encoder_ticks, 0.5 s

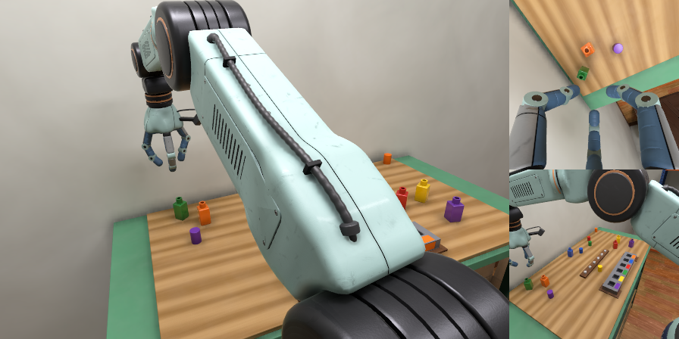R joints -8 50 48 -1 73 -113, 676 94 1065, 8 0 -100, -53 85 -4, 45, tips 0 -33 146, 25 15 146, -25 15 146. Torso joints 316. Base. Camera -115 124 1376, 87 -28 -42, -33 -94 -6
1955,2616,2594,2034,2882,757,45,0,-33,146,25,15,146,-25,15,146,316,0,0,2048

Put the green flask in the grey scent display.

1968,2766,2459,2036,2844,654,54,0,-35,146,30,17,147,-30,18,147,316,0,0,2048
